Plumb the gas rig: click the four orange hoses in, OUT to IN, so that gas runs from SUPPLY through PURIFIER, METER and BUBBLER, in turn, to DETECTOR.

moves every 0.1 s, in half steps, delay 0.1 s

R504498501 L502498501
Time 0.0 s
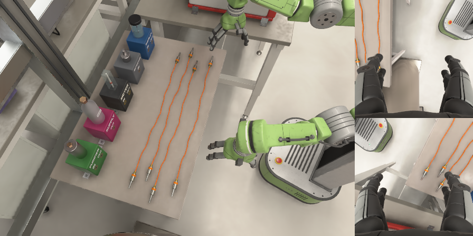C565 R540703433495600492402493480126t518426647i518574647m482574647r482426647e618660428 L535703311493599510598508484126t518574647i518426647m482426647r482574647e608672324

R504494501 L502492501
R504480501e498482501 L504480501e498484501
R504464501e498466501 L504466499e498470501
R504452501e496456501 L504454499e496458499
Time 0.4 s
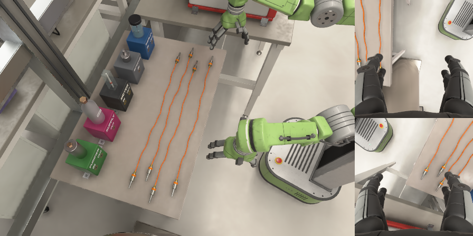C565 R540701433495600492402494480126t518426647i518574647m482574647r482426647e618658428 L535701311494599510598508484126t518574647i518426647m482426647r482574647e608670324

R504452501e496454501 L504450501e496454499
R504454499e498452501 L502452501e498456501
R504454499e498452501 L502454501e498456501
R502454501e498454501 L502454501e498458501
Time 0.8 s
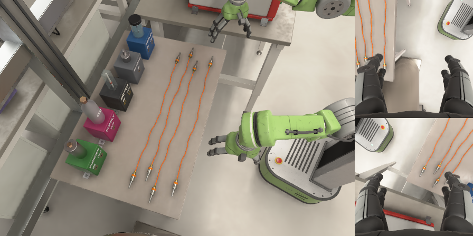C565 R541690433495600492402494480126t518426647i518574647m482574647r482426647e618649428 L535690311493599510598508484126t518574647i518426647m482426647r482574647e608660324

R502456501e498456501 L504456501e498460501
R504460501e498460501 L504458501e498462501
R504464501e498462501 L502462501e498466499
R504476501e500470500 L502476499e498474501
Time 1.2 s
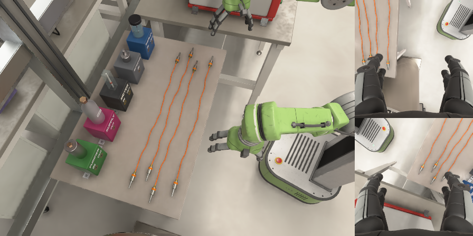C565 R540681433495600492402494480126t518426647i518574647m482574647r482426647e618639428 L535681311493599510598508484126t518574647i518426647m482426647r482574647e608650324

R504488501 Le498490501
Re501496502 L504498501e498500501
hold
hold
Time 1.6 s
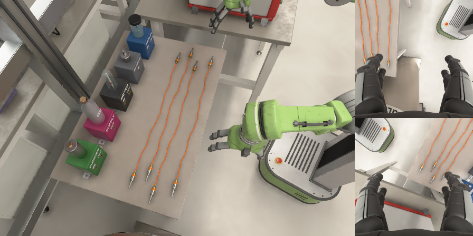C565 R540679433495600492402494480126t518426647i518574647m482574647r482426647e618636428 L535679311494599510598508484126t518574647i518426647m482426647r482574647e608647324

hold
R506498498501500502500t500504500i500496500m500496500r500504500 L503498503501502502500t500496500i500504500m500504500r500496500
R510502497501502504500t500509500i500491500m500491500r500509500 L504500509501504504500t500490500i500510500m500510500r500490500
R521508492500504508500t500512500i500489500m500489500r500511500 L504506524502506506500t500488500i500512500m500512500r500488500
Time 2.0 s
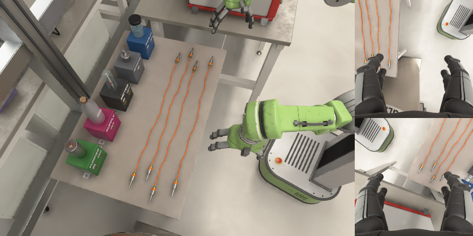C565 R541679433494600492402493480126t518429647i518571647m482571647r482429647e618636428 L535679311493599510598509483126t518571647i518429647m482429647r482571647e608648324

R532512487501504512500t500510500i500489500m500489500r500511500 L504512538503510510500t500490500i500511500m500511500r500489500
R547522481502504514500t500507500i500489500m500489500r500511500 L507522558506512513500t500493500i500511500m500511500r500489500
R558530476500506516500t500505500i500489500m500489500r500511500 L509528574506512515500t500495500i500511500m500511500r500489500
R566536474501506518500t500505500i500489500m500489500r500511500 L512534586507514517500t500495500i500511500m500511500r500489500
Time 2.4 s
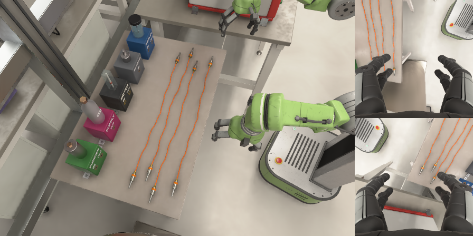C565 R548683429484599494403483483099t518442647i518556647m482556647r482444647e627648426 L535684321486598514596517476098t518558647i518444647m482444647r482556647e611655326

R571538473501504518500t500506500i500489500m500489500r500511500e543546491 L516536591507512517500t500494500i500511500m500511500r500489500e540562525
R571538473500504516500t500507500i500489500m500489500r500511500 L522536591505510517500t500493500i500511500m500511500r500489500
R573540472499506519500t500508500i500489500m500489500r500511500 L526536590505512517500t500492500i500511500m500511500r500489500
R574542474499506519500t500509500i500489500m500489500r500511500 L529538587507512517500t500491500i500512500m500512500r500488500
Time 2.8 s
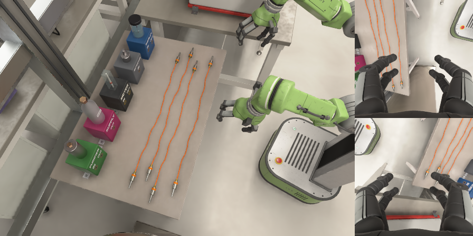C565 R562692424470595495406470487077t518450647i518543647m482543647r482457647e646665422 L539692341475595518590530468076t518550647i518458647m482458647r482542647e620669332

R572540477500504516500t500509500i500488500m500488500r500512500 L533538584507510519500t500491500i500512500m500512500r500488500
R571540479500504516500t500509500i500488500m500488500r500512500 L537538583507508519500t500491500i500512500m500512500r500488500
R571540479498504517500t500510500i500487500m500487500r500513500 L542536582505508519500t500490500i500513500m500513500r500487500
R572540481498504517500t500512499i500494499m500494499r500506499 L545536577505508519500t500488500i500506500m500506500r500494500
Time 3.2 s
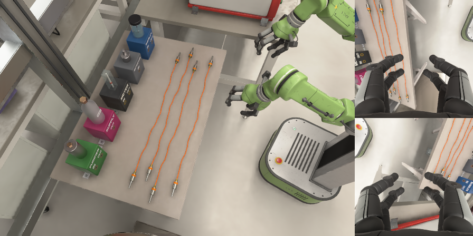C565 R578701418457590496410457490052t518461647i518529647m482529647r482471647e669680418 L545701360464590524582543463051t518538647i518472647m482472647r482528647e633680334

R572540481499504519500t500512499i500494499m500494499r500506499 L549538574505508519500t500488500i500506500m500506500r500494500
R568536482499504519500t500512500i500496500m500496500r500504500 L549536568505508519500t500487500
R562532486498504517500t500503499i500492498m500492498r500508498 L546532558505508517500t500491497i500516495m500516495r500484495
R549526489498504515500t500515495i500474490m500474490r500526490 L538526544504506515500t500498500i500502500m500502500r500499500
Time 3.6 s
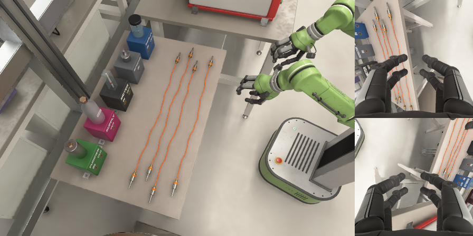C565 R592709415445583497417445494029t518476647i518521647m482521647r482479647e695686417 L555709377453583529573555460027t518523647i518479647m482479647r482521647e649685330

R535520493498504515500t500503500i500500501m500500501r500500501 L529520530504506515500t500499501
R520512497499502511500t500509498i500491497m500491497r500509497 L517512516503504512500t500499501i500494502m500494502r500506502
R510506497t500496502i500513504m500512504r500488504 L508506506
Rt500497502
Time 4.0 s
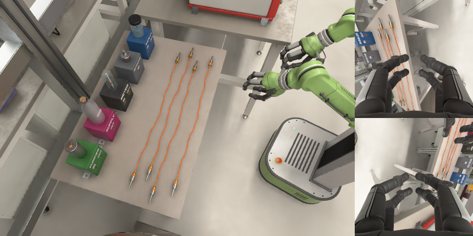C565 R599712413437578497422437496009t518485644i518509643m482510643r482491643e711686418 L561712382446578533566563459023t518520647i518481647m482481647r482519647e657685324

Ri500510503r500490503
L500500500
hold
hold
B504503502
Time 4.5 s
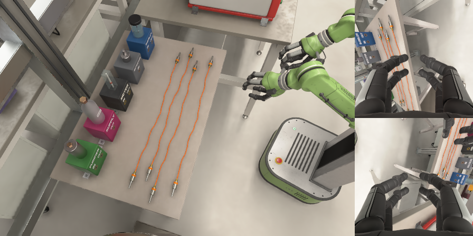C565 R599712413437578497422437496024t518480647i518520646m482519646r482480646e712686418 L561712383446578533566563459023t518520647i518480647m482480647r482520647e657685323

L500498500 B511507505
B519512508
R492504500500500500500 B526518511
B533523514
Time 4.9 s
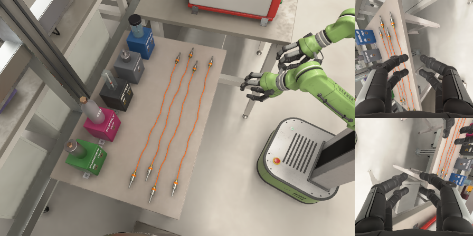C565 R594712412437577496423437495024t518480647i518520646m482519646r482480647e706686419 L557712381445577532566563460023t518520647i518480647m482480647r482520647e653685323

B539527517
B545530519
B549533521
B552535522
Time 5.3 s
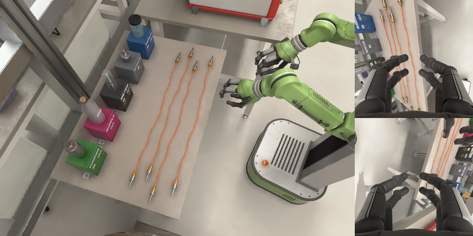C565 R571712406437577493423437491024t518480647i518520646m482519646r482480647e683686418 L534712373444578529569563464023t518520647i518480647m482480647r482520647e634685320

B553537523
B555538524
B556539524
B555538524
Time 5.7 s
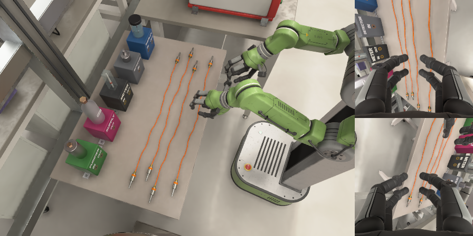C565 R539713396438578489424437486024t518480647i518520646m482519646r482480647e651686416 L505712361442578525571563468023t518520647i518480647m482480647r482520647e609685315

B554537523
B551535522
B547532520
B541528518
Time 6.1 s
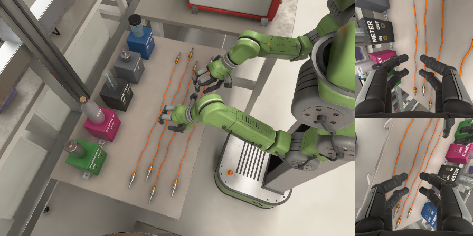C565 R508713384439578484425437480024t518480647i518520646m482519646r482480647e618686412 L477713346441578521573563474023t518520647i518480647m482480647r482520647e584685308

B536525516
B530520513
B524515510
B516511507
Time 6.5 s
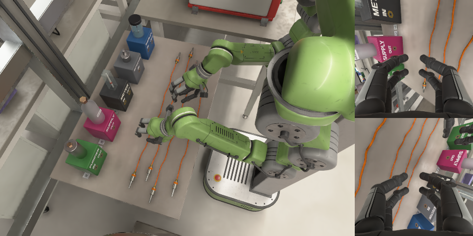C565 R487713374440578481426437477024t518480647i518520646m482519646r482480647e596686408 L458713335440578518575563477023t518520647i518480647m482480647r482520647e567685302

B508506504
hold
hold
hold
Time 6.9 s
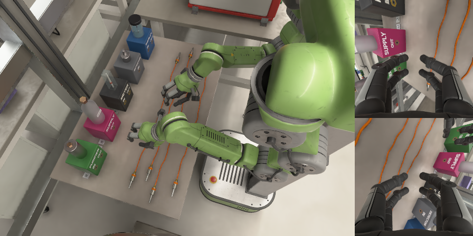C565 R482713371440578481426437476024t518480647i518520646m482519646r482480647e590686406 L453713331440578517575563478023t518520647i518480647m482480647r482520647e563685300

hold
hold
hold
hold
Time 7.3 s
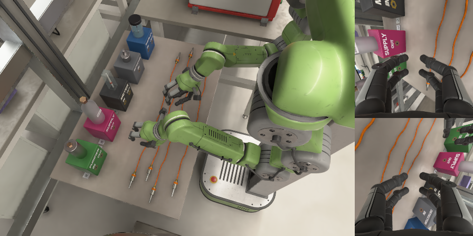C565 R483712371440578480426437476024t518480647i518520646m482519646r482480647e590686406 L454712332439578517575563478023t518520647i518480647m482480647r482520647e563685300

hold
hold
E498502
E483518
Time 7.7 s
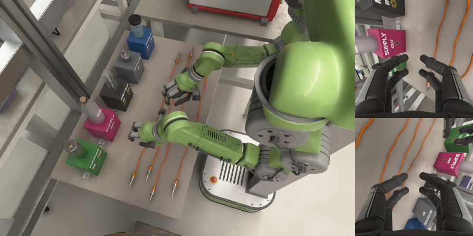C565 R482713371440578481426437476024t518480647i518520646m482519646r482480647e590686406 L454712332440578517575563478023t518520647i518480647m482480647r482520647e563685300

E460543
E440564
E437567
E454549
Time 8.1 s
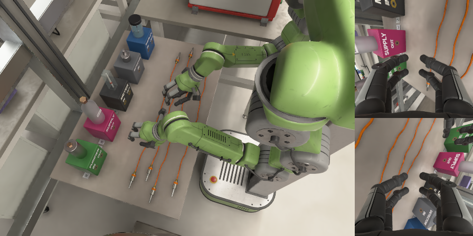C565 R482713371440578480426437476024t518480647i518520646m482519646r482480647e590686406 L454712332440578517575563478023t518520647i518480647m482480647r482520647e563685300

hold
hold
hold
hold
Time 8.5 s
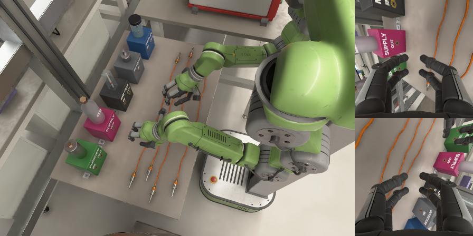C565 R483713371440578480426437476024t518480647i518520646m482519646r482480647e590686406 L454712332440578517575563478023t518520647i518480647m482480647r482520647e563685300

hold
hold
R501500504
R501500510499502496500 L499498496499500498500
R503498524500508492500 L497498488498500494500
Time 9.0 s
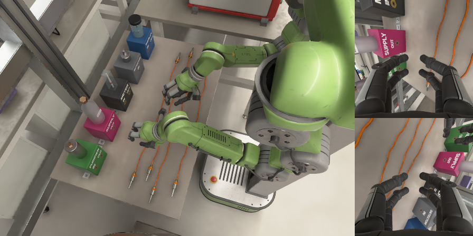C565 R483713372440578481426437476024t518480647i518520646m482519646r482480647e590686406 L454712332440578517575563478023t518520647i518480647m482480647r482520647e563685300

R502498541500512485500 L495500483497500490500
R501498562500518479500 L492500473496500485500
R502498579501522475500 L490498465494500479500
R503498589502524472500 L488498458492500473500
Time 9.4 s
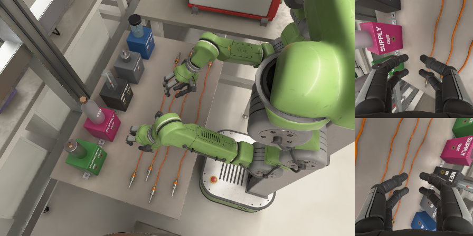C565 R483712383449585486417447485024t518480647i518520646m482519646r482480647e587686403 L452712327447584515580555477023t518520647i518480647m482480647r482520647e558685303

R505498594502526470500 L487498454491500469500
R503500597501526468500 L487498454490500465500
R503502595501526468500 L485502454487500464500
R503510595501526468500 L484510453487500464500
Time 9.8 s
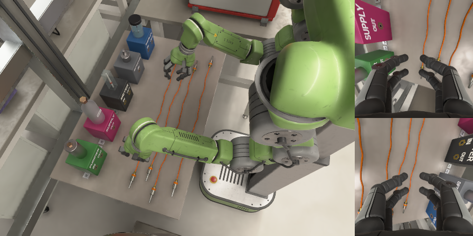C565 R484713404467594494406467501024t518480647i518520646m482519646r482480647e577685400 L450713316469594509591533474023t518520647i518480647m482480647r482520647e543683306

R503520597502526470500 L487518454490500465500
R504530593504524470500 L490528457492500471500
R504538586502522472500 L491538463493500477500
R504542572502520479500 L494542471493500483500
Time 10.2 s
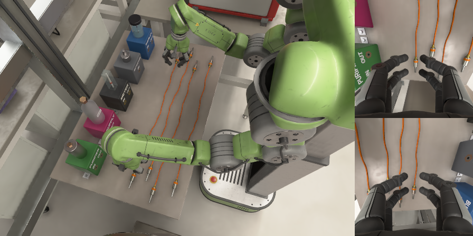C565 R485718424489599498402489519024t518480647i518520646m482519646r482480647e563682403 L447718306492600503596508472023t518520647i518480647m482480647r482520647e527678305

R505542553503514482500 L496542478495500489500
R503534530503508489500 L500536487
R504526515503504495500 L502526493499500498500
R504514505 L501514498
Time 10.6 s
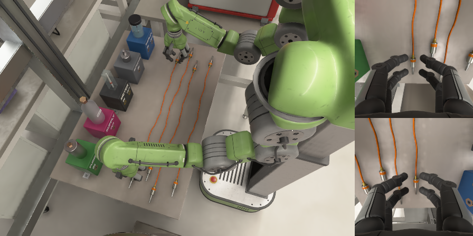C565 R486727435500600500404500528024t518480647i518520646m482519646r482480647e556681407 L446727302500600500596500472023t518520647i518480647m482480647r482520647e522678305

R502506499
L502500501
R502500499
hold
hold
